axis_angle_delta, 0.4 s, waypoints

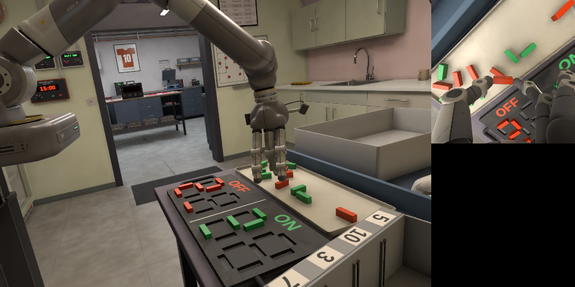R 698 -89 78, 8 -10 -99, -58 -82 3, 40, tips 0 -33 175, 30 114 166, 0 31 178, -30 110 168. Camera 398 -765 337, 19 95 -24, 97 -22 -11

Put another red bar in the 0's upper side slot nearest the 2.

position: -9.8 1.2 0.0; rotation: -0.01 0.02 -1.00 25.3; gripper: 2.5; thumb: 0.0 0.3 -0.1; index: 0.0 0.0 0.0; middle: 0.0 -0.4 -0.1; ring: 0.0 -0.1 0.0
